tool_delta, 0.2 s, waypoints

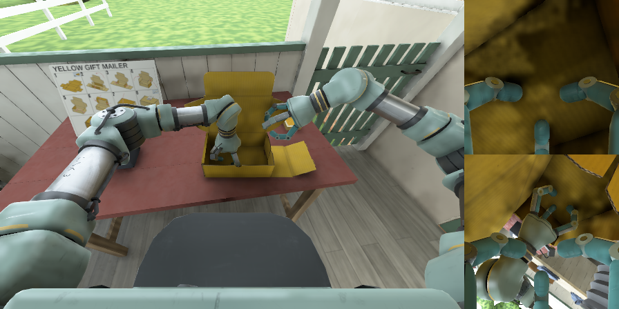R 114 336 414, -76 64 11, 5 22 -97, 38, tips 0 -27 132, 24 14 133, -23 13 133. L -12 510 416, 3 100 1, -100 3 -1, 47, tips 0 30 132, 28 -16 133, -28 -16 133. Base. Head 0 49. Camera 513, 0 75 66, 100 0 0

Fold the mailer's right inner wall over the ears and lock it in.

R539501453499506500499t500500500i500500500m499500500 L501501508500500500506t500502502i504494503m501500500 B500500500 E500499
